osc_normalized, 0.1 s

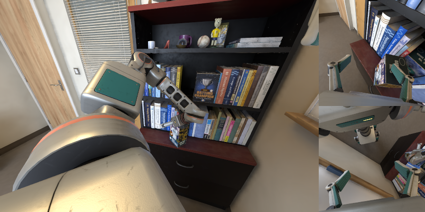R 340 46 1413, 0 0 -100, 0 100 0, 144. L 451 578 971, -2 76 -65, 100 3 0, 134. Camera 93 80 1404, 44 78 -44, 87 -49 0

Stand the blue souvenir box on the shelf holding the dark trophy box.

[0.000, 0.000, 0.000, 0.000, 0.000, 0.000, -1.00, 0.020, -0.012, 0.013, 0.000, 0.000, 0.000, -0.86]
